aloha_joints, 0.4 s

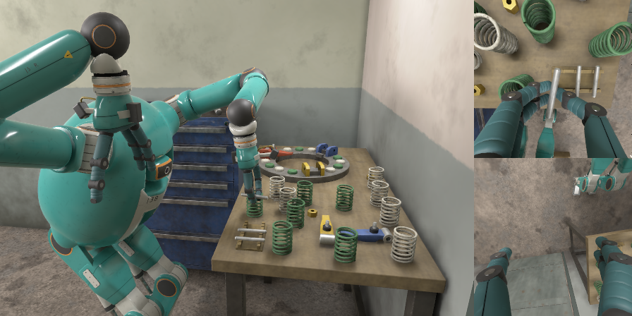R joints 109 120 -44 113 124 -115 -58, 328 -419 1069, 0 0 -100, 0 100 0, 126, tips 0 -75 146, 12 74 147, -12 74 147. L joints 138 34 -90 95 -78 79 4, 473 -67 891, 14 0 -99, 9 -100 1, 3, tips 0 11 146, 12 -9 146, -12 -9 146. Torso joints 351. Base. Camera 692 -903 1287, -29 91 -31, 95 30 -2
[2.412, 0.596, -1.567, 1.656, -1.355, 1.378, 0.063, 0.02, 0.000, 0.011, 0.146, 0.012, -0.009, 0.146, -0.012, -0.009, 0.146, 1.903, 2.093, -0.767, 1.974, 2.163, -2.014, -1.005, 1.00, 0.000, -0.075, 0.146, 0.012, 0.074, 0.147, -0.012, 0.074, 0.147, 0.351, 0.000, 0.000, 0.000]

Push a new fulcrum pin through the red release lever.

[2.364, 0.497, -1.628, 1.604, -1.432, 1.323, 0.267, 0.02, 0.000, 0.010, 0.145, 0.012, -0.009, 0.147, -0.012, -0.008, 0.146, 1.904, 2.094, -0.767, 1.973, 2.165, -2.014, -1.006, 1.00, 0.000, -0.075, 0.146, 0.012, 0.074, 0.147, -0.012, 0.074, 0.147, 0.351, 0.000, 0.000, 0.000]
